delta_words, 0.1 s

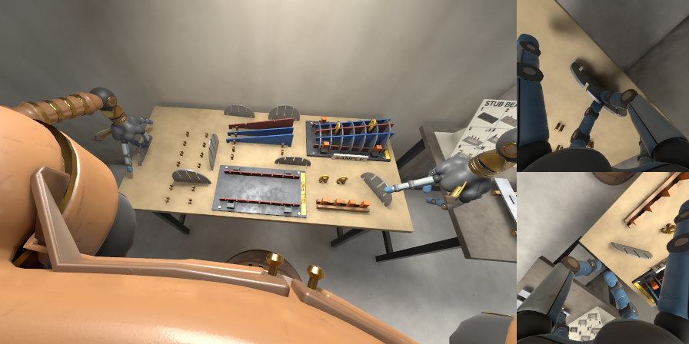R 572 651 264, 0 100 0, 6 0 100, 14, tips 0 -17 179, 146 0 158, 0 17 179, -143 0 160. L -554 816 582, 0 100 0, -100 0 10, 0, tips 0 8 178, 135 0 166, 0 -9 178, -135 0 166. Base. Head 17 62. Camera 867, 0 88 47, 100 0 0

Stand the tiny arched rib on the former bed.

R right 0 open 1t500499500i499500501m500501501r496500496 L right 1 up 11t500481487i492500505m500530478r508500505 B500500500 E500500
